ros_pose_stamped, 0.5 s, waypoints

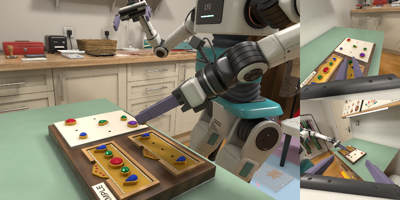R 412 -151 327, 22 90 -39, 89 -35 -30, 128. L 458 329 98, 67 -48 -58, -58 -81 0, 18. Base. Camera 572 832 300, -24 -93 -29, -97 24 3
right_pose: {position: {x: 0.4117, y: -0.1513, z: 0.3271}, orientation: {x: -0.730, y: -0.400, z: -0.374, w: 0.408}}
right_gripper: {position: 0.1280}
left_pose: {position: {x: 0.4580, y: 0.3286, z: 0.0985}, orientation: {x: 0.845, y: -0.270, z: 0.439, w: 0.141}}
left_gripper: {position: 0.0185}
base: {forward: 0.0000, left: 0.0000, turn_left: 0.000}

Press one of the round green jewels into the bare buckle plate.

left_pose: {position: {x: 0.4334, y: 0.3484, z: 0.0930}, orientation: {x: 0.839, y: -0.290, z: 0.434, w: 0.151}}
left_gripper: {position: 0.0000}
base: {forward: -0.0001, left: 0.0000, turn_left: 0.000}
